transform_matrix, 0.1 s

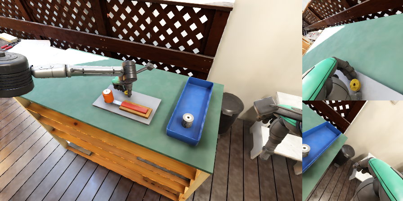R 556 -215 197, 0 0 -100, 99 17 0, 96, tips 15 -12 123, 21 106 124, 4 106 126, -13 107 122, -28 104 102. L 604 323 28, 0 0 -100, -38 -92 0, 38, tips 15 -21 124, 23 -74 126, 6 -73 125, -10 -40 66, -21 -39 59. Base. Camera 235 -81 541, 56 38 -74, 56 -83 -1
right matrix: -0.169 0.986 -0.001 0.556 0.986 0.169 -0.002 -0.215 -0.002 -0.001 -1.000 0.197; gripper: 0.096; thumb: 0.015 -0.012 0.123; index: 0.021 0.106 0.124; middle: 0.004 0.106 0.126; ring: -0.013 0.107 0.122; little: -0.028 0.104 0.102
left matrix: 0.924 -0.383 -0.003 0.604 -0.383 -0.924 0.005 0.323 -0.005 -0.003 -1.000 0.028; gripper: 0.038; thumb: 0.015 -0.021 0.124; index: 0.023 -0.074 0.126; middle: 0.006 -0.073 0.125; ring: -0.010 -0.040 0.066; little: -0.021 -0.039 0.059
base: 0.000 0.000 0.000

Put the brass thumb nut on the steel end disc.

right middle: 0.004 0.105 0.125
left matrix: 0.924 -0.383 -0.002 0.604 -0.383 -0.924 0.005 0.323 -0.004 -0.003 -1.000 0.028; gripper: 0.029; thumb: 0.015 -0.026 0.124; index: 0.023 -0.068 0.126; middle: 0.006 -0.068 0.125
